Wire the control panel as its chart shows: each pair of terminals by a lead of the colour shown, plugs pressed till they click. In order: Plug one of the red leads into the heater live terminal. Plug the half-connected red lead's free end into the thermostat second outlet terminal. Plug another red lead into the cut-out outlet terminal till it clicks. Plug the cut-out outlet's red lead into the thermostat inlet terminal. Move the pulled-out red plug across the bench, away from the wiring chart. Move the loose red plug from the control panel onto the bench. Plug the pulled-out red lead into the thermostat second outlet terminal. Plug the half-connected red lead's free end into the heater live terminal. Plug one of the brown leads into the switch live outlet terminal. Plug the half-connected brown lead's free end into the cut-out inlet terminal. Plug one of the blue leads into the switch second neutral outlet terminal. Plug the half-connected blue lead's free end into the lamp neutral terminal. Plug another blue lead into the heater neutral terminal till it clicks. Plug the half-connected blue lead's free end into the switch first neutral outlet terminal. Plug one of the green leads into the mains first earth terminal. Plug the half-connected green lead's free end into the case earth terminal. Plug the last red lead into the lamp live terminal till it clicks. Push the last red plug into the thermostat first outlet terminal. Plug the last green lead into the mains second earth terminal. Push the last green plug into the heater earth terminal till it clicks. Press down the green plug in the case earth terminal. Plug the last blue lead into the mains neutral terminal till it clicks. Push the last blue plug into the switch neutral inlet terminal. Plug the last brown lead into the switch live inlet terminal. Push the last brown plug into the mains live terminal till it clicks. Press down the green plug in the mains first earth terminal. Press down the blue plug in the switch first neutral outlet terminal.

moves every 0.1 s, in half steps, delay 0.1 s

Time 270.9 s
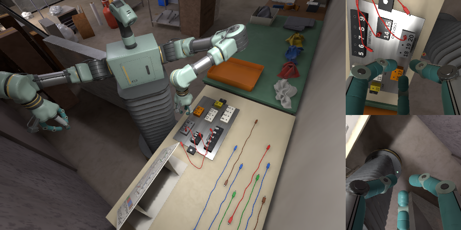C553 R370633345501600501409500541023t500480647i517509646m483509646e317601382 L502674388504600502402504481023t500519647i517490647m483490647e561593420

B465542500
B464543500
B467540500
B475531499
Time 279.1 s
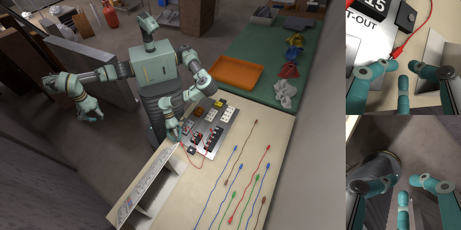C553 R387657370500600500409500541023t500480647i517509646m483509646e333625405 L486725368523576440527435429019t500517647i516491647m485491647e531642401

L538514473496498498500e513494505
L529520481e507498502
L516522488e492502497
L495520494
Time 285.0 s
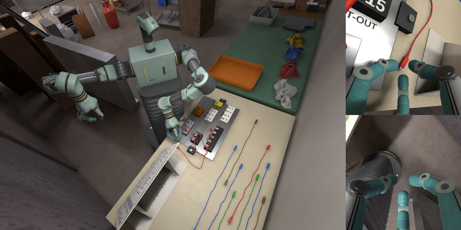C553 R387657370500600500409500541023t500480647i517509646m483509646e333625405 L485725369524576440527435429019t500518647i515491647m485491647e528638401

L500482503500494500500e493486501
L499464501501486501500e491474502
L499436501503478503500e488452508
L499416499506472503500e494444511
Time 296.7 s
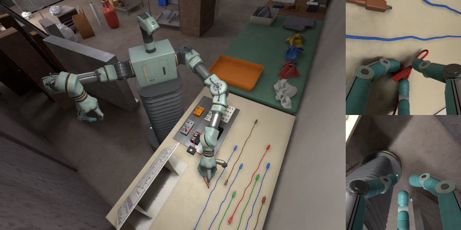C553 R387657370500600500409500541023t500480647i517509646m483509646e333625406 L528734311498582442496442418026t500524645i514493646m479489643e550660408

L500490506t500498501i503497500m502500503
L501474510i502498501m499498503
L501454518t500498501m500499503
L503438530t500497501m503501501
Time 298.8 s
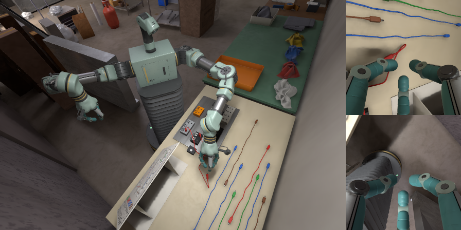C553 R387657370500600500409500541023t500480647i517509646m483509646e333625406 L528706318498582442496442418022t500519646i517491646m483491646e558640414

L500456503e493476501
L500472503e493488498
hold
hold
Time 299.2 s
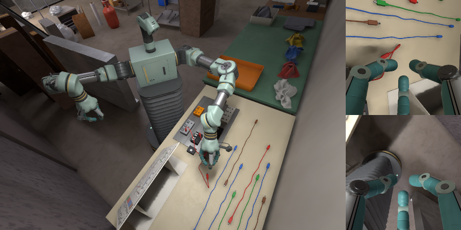C553 R387657370500600500409500541023t500480647i517509646m483509646e333625406 L528698318498582442496442418022t500519646i517491646m483491646e558634415

hold
hold
B499500500
B491500500
B476500500
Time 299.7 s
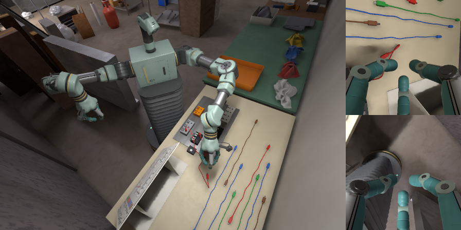C553 R387657370500600500409500541023t500480647i517509646m483509646e333625406 L528698318498582443496442418022t500519646i517491646m483491646e558634415

B460501500
B450501500
B448501500
B455500500
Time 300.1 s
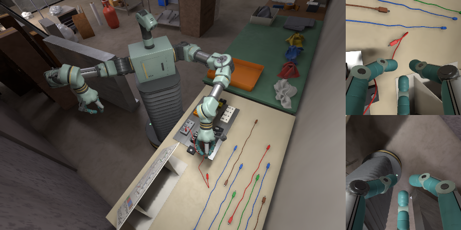C553 R381656390501600500409501541023t500480647i517509646m483509646e327626425 L523696338498581442496442419022t500519646i517491646m483491646e554633435

B470500500
L505514485501500501500
hold
L506506489
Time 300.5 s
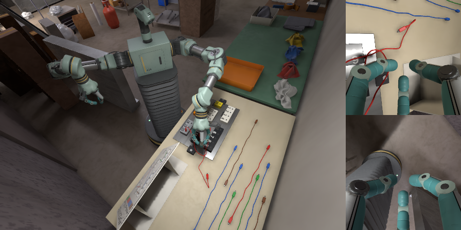C553 R379657396501600500409500541023t500480647i517510646m483509646e326625431 L521698344498582442496442419022t500519646i517491646m483491646e550635441

hold
hold
hold
hold
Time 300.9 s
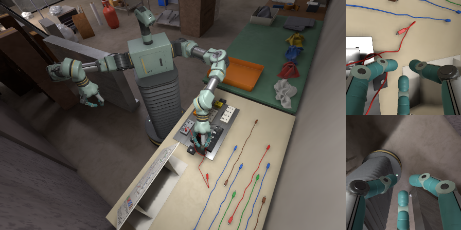C553 R380657396500600500409500541023t500480647i517510646m483509646e326625431 L521698343497582442497442419022t500519646i517491646m483491646e551634441

hold
hold
hold
hold
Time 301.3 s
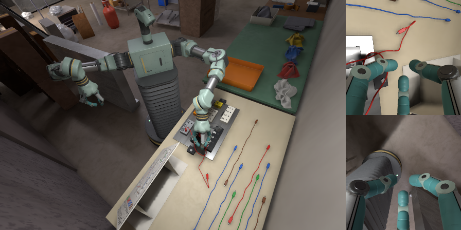C553 R380657396500600500409500541023t500480647i517510646m483509646e326625431 L521698343497582442496442418022t500519646i517491646m483491646e551635441

hold
hold
L506498519t500499500i499500500m501500500
L514500533t500498499i497501499m503501499
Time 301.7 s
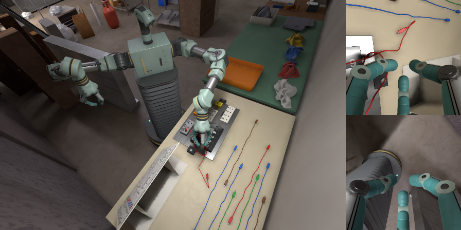C553 R380657396500600500409500541023t500480647i517510646m483509646e326625431 L521697344497582442496442419022t500519646i517491646m483491646e551634441

L525502556500502500500t500494497i492504496m508505496
L532504576t500498499i498501499m502501499
L538504598500504500500t500496499i495503498m505503498
L545504614499504501500t500493498i492505496m508505496
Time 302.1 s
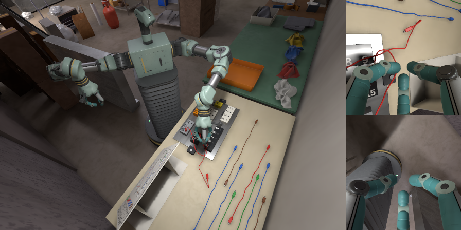C553 R380657396500600500409500541023t500480647i517510646m483509646e326625431 L525698352497582442496442419013t500515645i512493644m488493644e557633446

L549506624499506501500t500492497i491506495m510505495
L550508628t500505502i506497503m494496503
L550512628500506500500
L550518628e567510602
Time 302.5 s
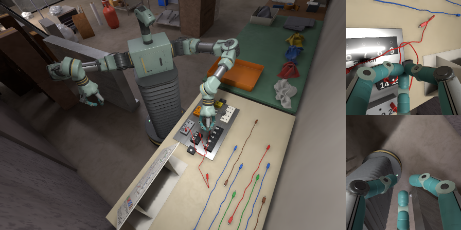C553 R380657396500600500409500541023t500480647i517510646m483509646e326625431 L532699371495581441494441419007t500513644i510495643m491495644e570632460

L547530622500506500500e561518602
L545548614t500501501
L533570586500506500500
L522586559
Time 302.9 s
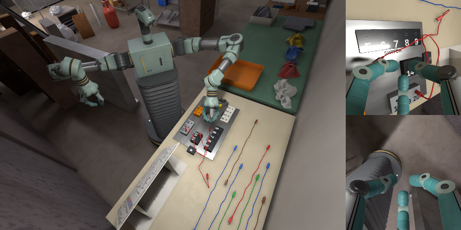C553 R380657396500600500409500541023t500480647i517510646m483509646e326625431 L540706391494581441491441420019t500518647i515492646m485491646e583637480

L510588532500504500500
L504580516
L501564507e499534487
L500548503
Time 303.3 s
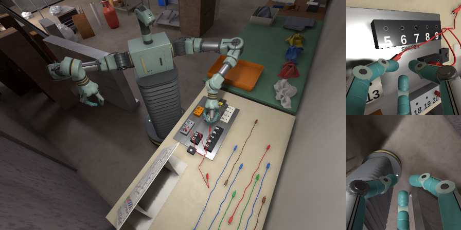C553 R380657396500600500409500541023t500480647i517510646m483509646e326625431 L542720394493581441490441420019t500518647i515492646m485491646e584645482

L500528503
hold
hold
hold
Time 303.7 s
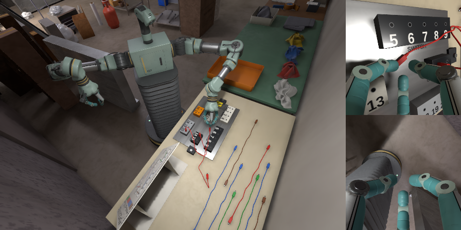C553 R380657396500600500409500541023t500480647i517510646m483509646e326625431 L542723395493581441490441420019t500518647i515492646m485491646e584646481

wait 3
L499498501
hold
hold
L498506489500502500500
L497518476
L494532467501504501500
L494540464
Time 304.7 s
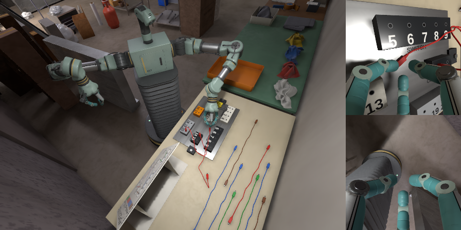C553 R380657396500600500409500541023t500480647i517510646m483509646e326625431 L541725393493581441490441420019t500518647i515492646m485491646e583647479

L495540474
L496534487
L499520496500500500500
hold
